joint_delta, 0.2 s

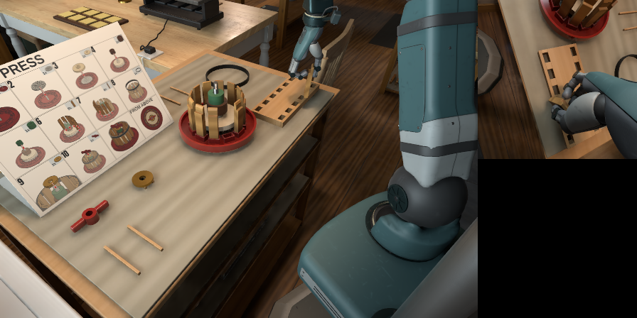R joints 20 23 89 68 -74, 511 -191 137, -34 -49 -80, 47 65 -60, 5, tips 20 61 114, 24 80 94, 4 81 99. Torso joints 486. Base. Camera -62 453 572, 61 -40 -68, -54 -84 0

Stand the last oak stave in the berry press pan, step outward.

R429431592477341495t501507495i500499500m500499500 B500500500
